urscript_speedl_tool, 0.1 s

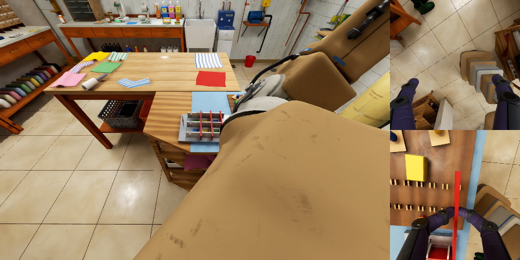R 369 441 398, 0 100 0, 4 0 -100, 0, tips 0 -6 145, 0 10 146. L -443 225 -210, 0 100 0, 50 0 87, 126, tips 0 75 146, 0 -74 147. Base. Head -60 50. Camera 565, 0 77 64, 100 0 0

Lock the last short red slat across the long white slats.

speedl(in_tool([-0.107, -0.077, -0.101, 0.01, 0.04, -0.48]), a=5) # right
rq_move(255) # right
set_thumb([0.000, 0.000, 0.000]) # right
set_index([0.000, 0.000, 0.000]) # right
speedl(in_tool([0.000, 0.000, 0.000, 0.00, 0.00, 0.00]), a=5) # left
rq_move(0) # left
set_thumb([0.000, 0.000, 0.000]) # left
set_index([0.000, 0.000, 0.000]) # left
set_base([0.000, 0.000, 0.00])
set_head([0.00, 0.00])
